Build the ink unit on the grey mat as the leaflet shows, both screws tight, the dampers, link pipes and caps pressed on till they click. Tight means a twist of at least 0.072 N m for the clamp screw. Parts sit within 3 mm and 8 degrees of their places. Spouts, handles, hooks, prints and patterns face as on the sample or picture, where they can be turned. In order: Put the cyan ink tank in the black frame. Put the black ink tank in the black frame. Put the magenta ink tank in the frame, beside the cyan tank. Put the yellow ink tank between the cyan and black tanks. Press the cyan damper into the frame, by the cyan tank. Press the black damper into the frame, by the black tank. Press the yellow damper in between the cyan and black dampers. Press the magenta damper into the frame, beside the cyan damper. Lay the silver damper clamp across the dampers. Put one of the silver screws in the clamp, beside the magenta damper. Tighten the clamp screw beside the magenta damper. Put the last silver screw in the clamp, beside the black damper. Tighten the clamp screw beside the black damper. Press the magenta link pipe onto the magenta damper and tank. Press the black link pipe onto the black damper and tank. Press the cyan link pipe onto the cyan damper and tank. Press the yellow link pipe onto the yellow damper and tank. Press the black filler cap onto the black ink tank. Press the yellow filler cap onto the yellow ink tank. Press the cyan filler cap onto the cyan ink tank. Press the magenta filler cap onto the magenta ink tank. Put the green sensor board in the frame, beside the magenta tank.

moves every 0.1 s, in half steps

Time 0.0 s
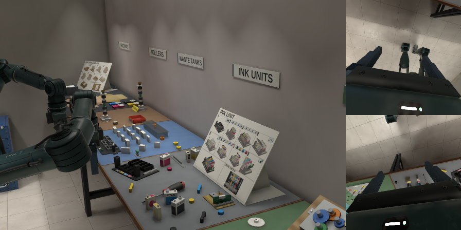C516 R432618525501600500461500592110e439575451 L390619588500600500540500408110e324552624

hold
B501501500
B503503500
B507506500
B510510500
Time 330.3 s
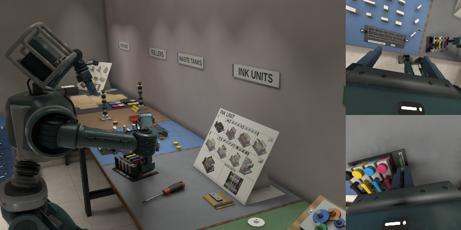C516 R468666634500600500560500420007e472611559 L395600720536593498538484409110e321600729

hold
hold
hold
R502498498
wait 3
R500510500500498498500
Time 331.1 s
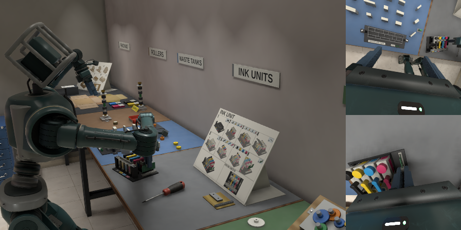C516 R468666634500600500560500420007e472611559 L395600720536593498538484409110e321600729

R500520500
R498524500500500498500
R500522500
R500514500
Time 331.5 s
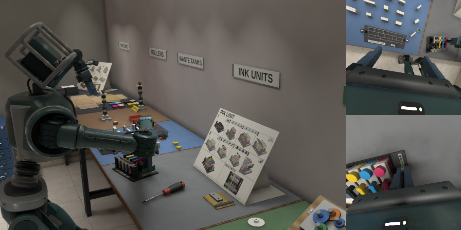C516 R468670634502600500561499421007e471613559 L395600720536593498538484409110e321600729

hold
hold
R500502500502500500510
R500502500502500500507
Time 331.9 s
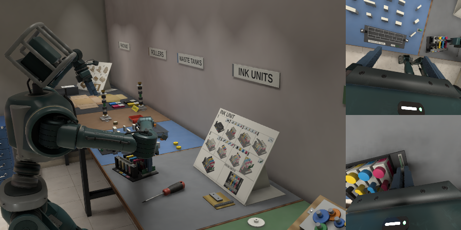C516 R468671634501600500561499421011e471613559 L395600720536593498538484409110e321600729

hold
hold
R500488500
R500472500e504478502
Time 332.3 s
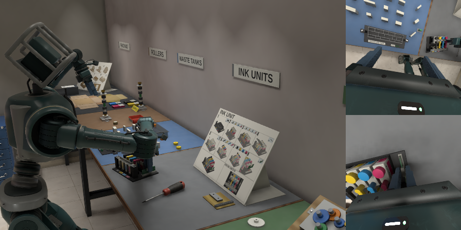C516 R468670634501600501561500421014e471613558 L395600720536593498538484409110e321600729

R500448500
R500424500
R498408498
R493402491
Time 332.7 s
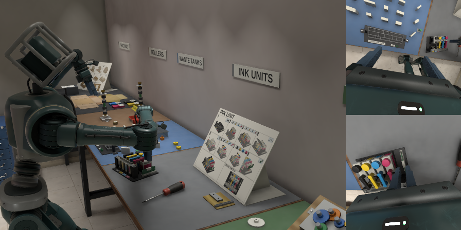C516 R468655634502600501561500421014e473605558 L395600720536593498538484409110e321600729

R478412476
R462430458
R459452451498500500540
R464472458498500500540
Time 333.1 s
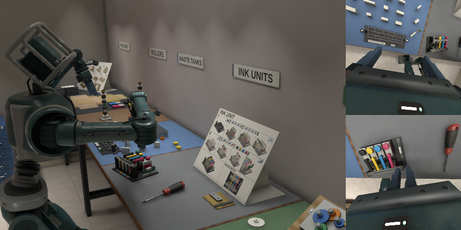C516 R461640626502600501561500421020e473598553 L395600720536593498538484409110e321600729

R475488473498500502535
R489498489500500502500
R498500498
R500500500
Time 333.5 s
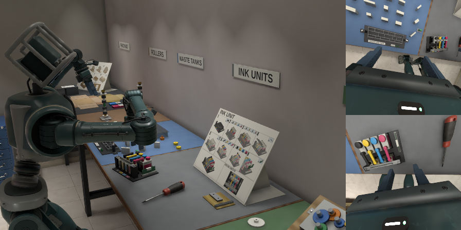C516 R458638623501600501561500421055e473597550 L395600720536593498538484409110e321600729

hold
hold
hold
hold
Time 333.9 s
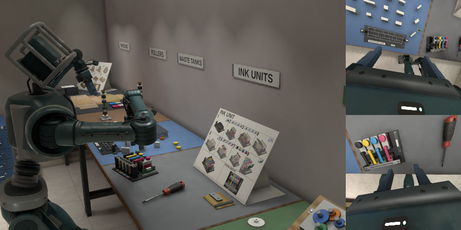C516 R458638623501600501561500421055e473597550 L395600720536593498538484409110e321600729

hold
hold
hold
hold
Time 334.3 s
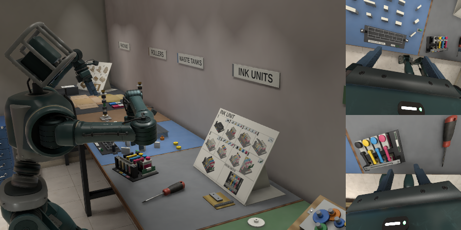C516 R458638623501600501561500421055e473597550 L395600720536593498538484409110e321600729

done
